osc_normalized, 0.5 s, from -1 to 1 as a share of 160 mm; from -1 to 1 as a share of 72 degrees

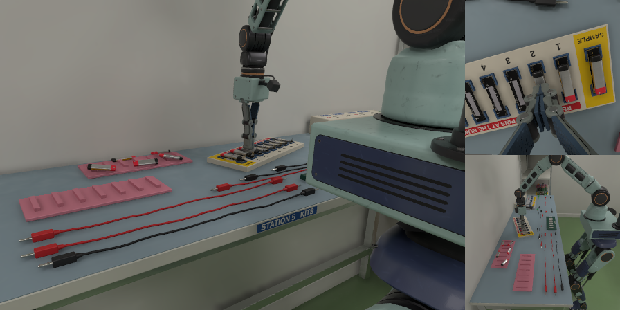R 566 -129 47, 0 0 -100, -32 95 0, 0. Base. Camera -188 500 284, 77 -58 -27, -60 -80 4

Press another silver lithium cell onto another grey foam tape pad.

[0.015, 0.067, 0.131, 0.007, 0.001, 0.014, 0.62, 0.000, 0.000, 0.000]
